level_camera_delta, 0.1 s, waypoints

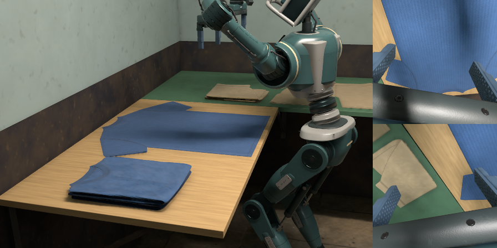R 225 305 2197, 0 100 0, -62 0 -79, 110. L 87 321 1940, 0 100 0, -62 0 -79, 110. Base. Camera 1489, -1 33 94, 100 3 0

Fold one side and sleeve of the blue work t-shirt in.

R502505497 L497503508 B501499500
